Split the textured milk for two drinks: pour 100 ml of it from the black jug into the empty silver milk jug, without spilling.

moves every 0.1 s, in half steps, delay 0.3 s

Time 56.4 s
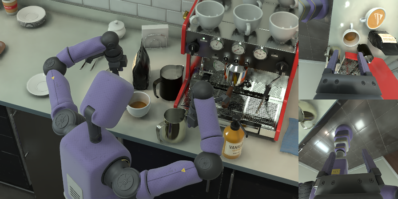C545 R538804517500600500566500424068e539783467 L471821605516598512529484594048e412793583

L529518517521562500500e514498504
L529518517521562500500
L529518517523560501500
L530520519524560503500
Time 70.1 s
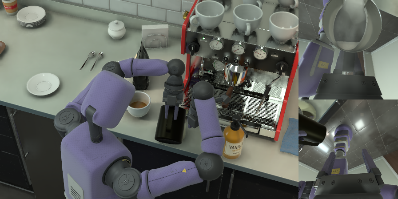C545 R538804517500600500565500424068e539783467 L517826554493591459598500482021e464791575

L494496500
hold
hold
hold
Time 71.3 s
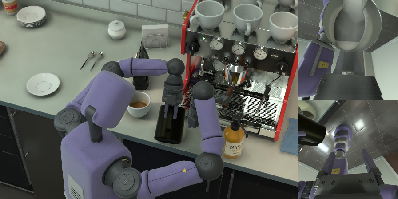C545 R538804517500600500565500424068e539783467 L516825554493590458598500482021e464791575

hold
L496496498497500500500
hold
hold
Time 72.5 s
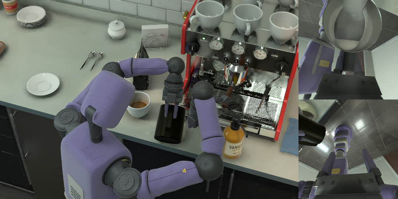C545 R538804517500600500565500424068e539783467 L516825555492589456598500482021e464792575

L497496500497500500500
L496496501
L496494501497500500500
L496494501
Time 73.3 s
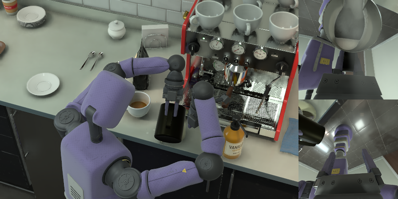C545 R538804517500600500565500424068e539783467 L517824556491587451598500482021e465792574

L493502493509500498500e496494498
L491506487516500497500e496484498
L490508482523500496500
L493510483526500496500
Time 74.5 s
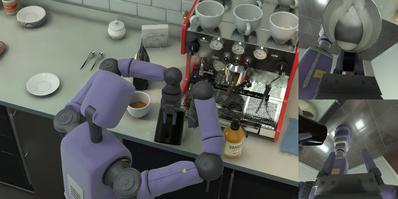C545 R538804517500600500565500424068e539783467 L516829551496597477598499482021e462787574

hold
hold
hold
hold
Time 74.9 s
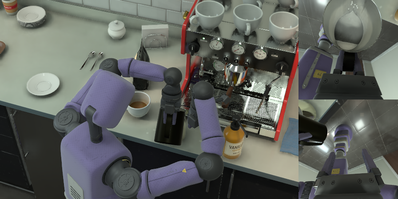C545 R538804517500600500565500424068e539783467 L515829551496597477598499482021e462787574

hold
hold
hold
hold
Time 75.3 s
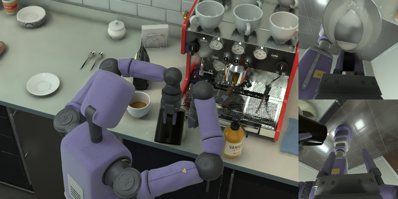C545 R538804517500600500565500424068e539783467 L515829551496597477598499482021e462787574

hold
hold
hold
hold
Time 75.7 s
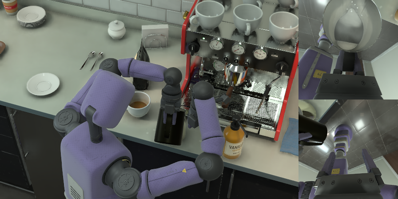C545 R538804517500600500565500424068e539783467 L515829551496597477598499482021e462787574

hold
hold
hold
hold
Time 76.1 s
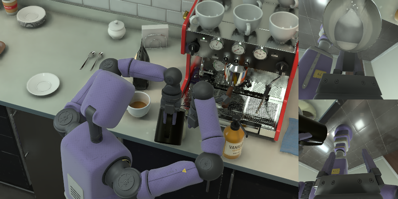C545 R538804517500600500565500424068e539783467 L515829551496597477598499482021e462787574

hold
hold
hold
hold
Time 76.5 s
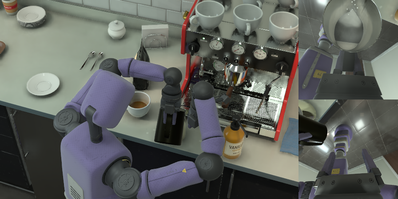C545 R538804517500600500565500424068e539783467 L515829551496597477598499482021e462787574

hold
hold
hold
hold
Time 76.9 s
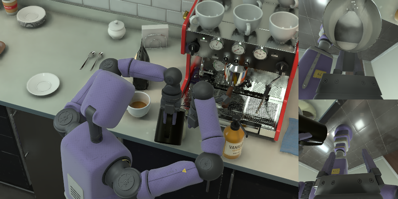C545 R538804517500600500565500424068e539783467 L515829551496597477598499482021e462787574

hold
hold
hold
hold
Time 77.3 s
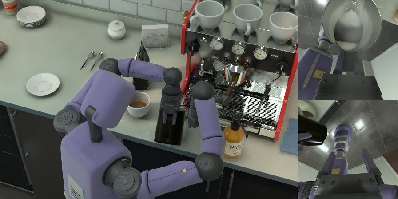C545 R538804517500600500565500424068e539783467 L515829551496597477598499482021e462787574

hold
hold
hold
hold
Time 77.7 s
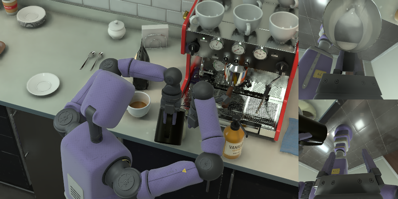C545 R538804517500600500565500424068e539783467 L515829551496597477598499482021e462787574

hold
hold
hold
hold
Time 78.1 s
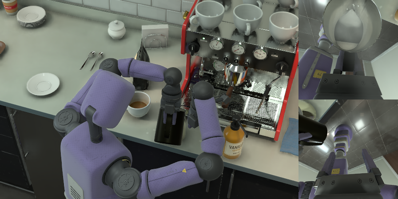C545 R538804517500600500565500424068e539783467 L515829551496597477598499482021e462787574

hold
L495490494504500499500
L492482488509500498500
L490472485514500498500
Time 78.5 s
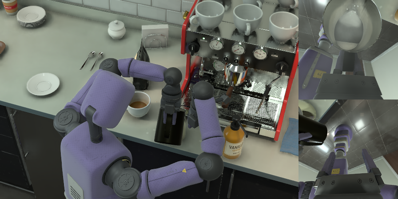C545 R538804517500600500565500424068e539783467 L515829551496597477598499482021e462787574

L487464488520500496500
L480460504524504494500
L475458523529506493500
L472464544530510492500
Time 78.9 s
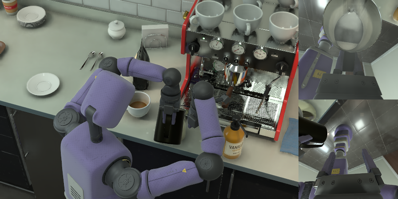C545 R538804517500600500565500424068e539783467 L514824548498599487598499482021e462782573

L471474561529514493500e465482509
L469486573527516492500e459494517
L471494582527518492500e453504523
L472502589525520492500e455512524
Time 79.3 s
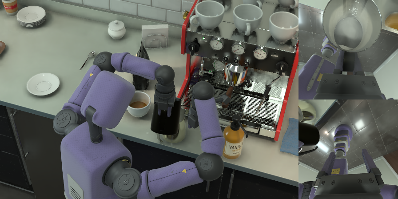C545 R538804516500600500565500424068e539783467 L510817555503600507597499476021e455777573

L475508592523520490500e449520527
L477514592522520491500e450526525
L480518589520520493500e456530523
L485524588519520491500e459534520
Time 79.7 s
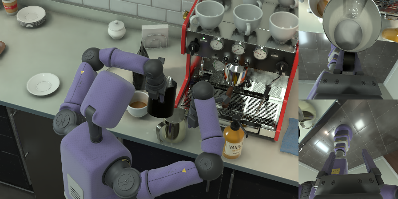C545 R538804517500600500565500424068e539783467 L504817574512596525593498462021e443779579

L489528587518520490500e462538518
L491532586516520491500e467536514
L494534583513522491500e475534511
L498538582513522491500e484532509
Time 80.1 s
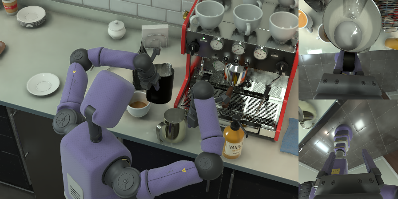C545 R538804517500600500565500424068e539783467 L501823594523591535586498448021e433786584

L501542579513520491500
L504546577510520491500
L507552571507520493500
L510560563507518496500
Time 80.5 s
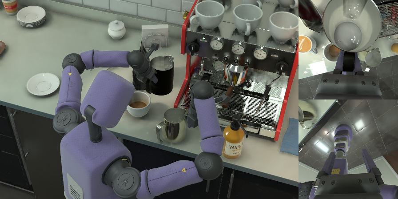C545 R538804517500600500565500424068e539783467 L501831613536585539576498435021e428793585

L513564550506518498500
L512564532503514497500
L510560518501508499500
L507548505
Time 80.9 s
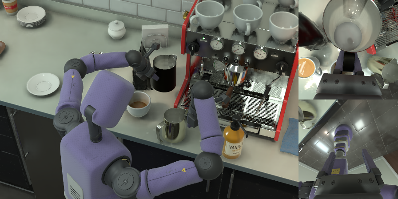C545 R538804517500600500565500424068e539783467 L503844628544582536565498424021e432801587

L503534497
L502524496
L499516496
L499506496
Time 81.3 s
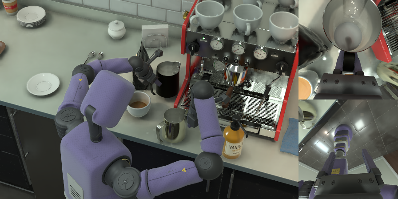C545 R538804517500600500565500424068e539783467 L505858632546582533561498421021e436807587

L498500494501500499500
hold
hold
L499500496499500499540
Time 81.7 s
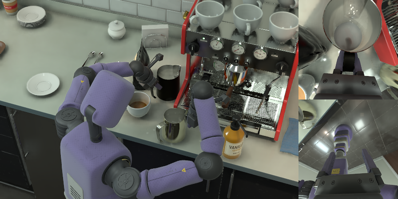C545 R538804517500600500565500424068e539783467 L506860632547581534561499421021e437808587

L499500496499500499540
L499500496500500500540
L499500496500500500540
L499498496500500500526
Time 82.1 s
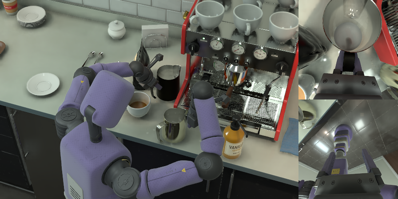C545 R538804517500600500565500424068e539783467 L506860632547581534561499421021e437808587

hold
hold
hold
hold
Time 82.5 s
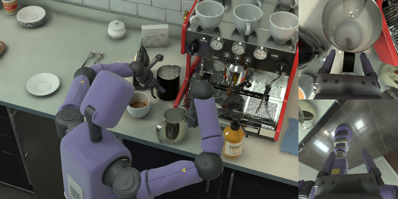C545 R538804517500600500565500424068e539783467 L506861632547581534561499421068e437808587

hold
L496496496
L492490491
L487480488
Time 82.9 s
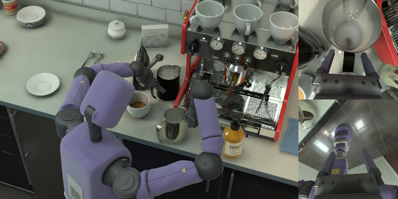C545 R538804517500600500565500424068e539783467 L506861632547581534561498421068e437808587

L480466483
L473452479e469476501
L466442471e460470500
L462438469e459474496
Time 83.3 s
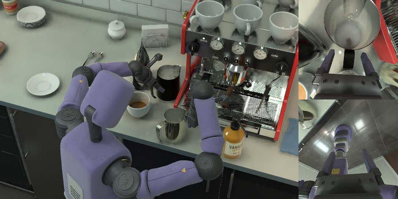C545 R538804517500600500565500424068e539783467 L504858631547581534561499421068e433806587

L465440472
L470448476
L478462482
L485476486
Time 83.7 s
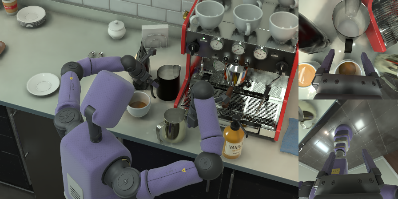C545 R538804517500600500565500424068e539783467 L497845626547581535561499421068e422800586

L492488491
hold
hold
hold
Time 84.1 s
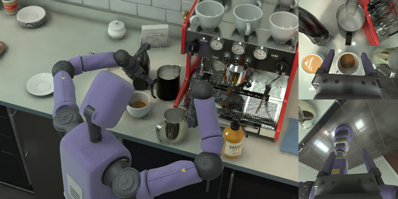C545 R538804517500600500565500424068e539783467 L493838623547581534561499421068e418799585

hold
L502498496
L503496495
hold
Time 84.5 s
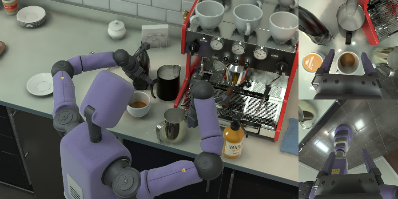C545 R538804517500600500565500424068e539783467 L493838623547581534561498421068e418799585

hold
hold
hold
hold
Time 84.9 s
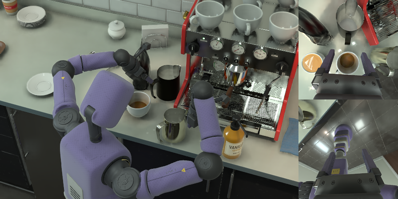C545 R538804517500600500565500424068e539783467 L493838622547581534561498421068e418799585

hold
hold
hold
hold
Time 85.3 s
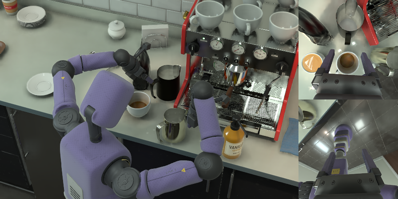C545 R538804517500600500565500424068e539783467 L493838622547581534561498421068e418799585

hold
hold
hold
hold
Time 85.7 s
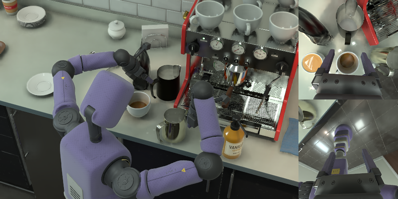C545 R538804517500600500565500424068e539783467 L493838622547581534561498421068e418799585

hold
hold
hold
hold
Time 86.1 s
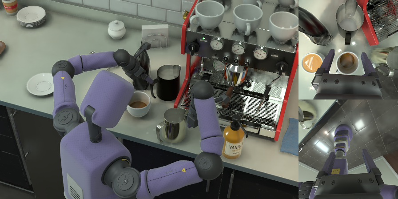C545 R538804517500600500565500424068e539783467 L493838622547581534561498421068e418799585

hold
hold
hold
hold
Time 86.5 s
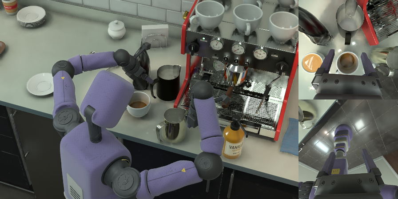C545 R538804517500600500565500424068e539783467 L493838622547581534561498421068e418799585

done
